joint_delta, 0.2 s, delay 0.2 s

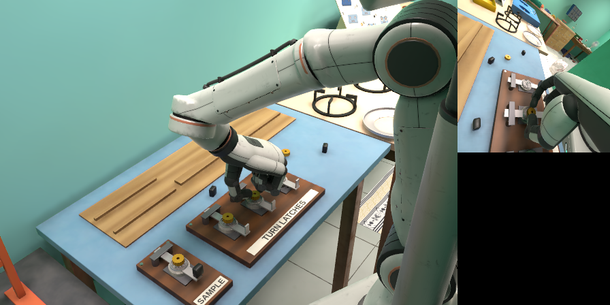R joints -34 4 119 -59 98 108, 429 105 44, 0 0 -100, -6 -100 0, 5, tips 24 48 155, 32 84 157, 9 64 89, -14 61 79, -31 59 72. Torso joints 359. Base. Camera -288 490 736, 75 -34 -57, -44 -90 -4

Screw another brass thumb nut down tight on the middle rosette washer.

R508518480506521515495t507524487i497480487m500500500r500500499l501500500 B500500500
